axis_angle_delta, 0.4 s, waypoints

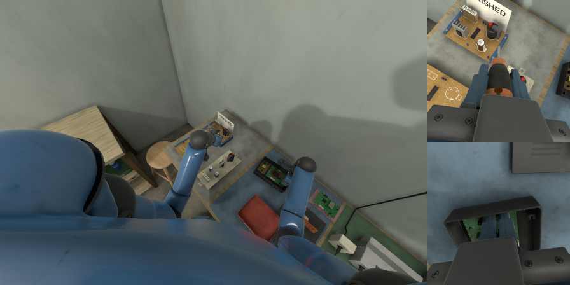R 477 -282 827, 0 0 -100, -92 38 0, 8. L 525 137 1027, 67 -12 -73, -17 -99 0, 33. Base. Camera 98 22 1622, 54 17 -83, 30 -95 0

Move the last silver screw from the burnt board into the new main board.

right position: -0.5 -1.5 4.2; rotation: -0.11 -0.53 -0.84 0.3; gripper: 0.5
left position: 0.0 0.0 0.0; rotation: -0.17 -0.98 -0.03 0.1; gripper: 2.3
base: 0.0 0.0 0.0
